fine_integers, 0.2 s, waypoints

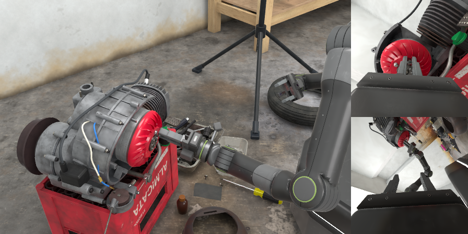R 456 -36 315, -21 95 23, -67 3 -74, 58. L 437 550 411, 85 48 20, 35 -26 -90, 12. Camera -333 1043 1117, 67 -47 -58, -60 -80 -4
45642,-3644,31503,-13405,3343,7846,5829,43683,55029,41138,-14104,4688,-12133,1235

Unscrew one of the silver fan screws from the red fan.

45642,-3643,31513,-13397,3337,7845,5829,43523,55141,41410,-15385,2048,-15072,2242
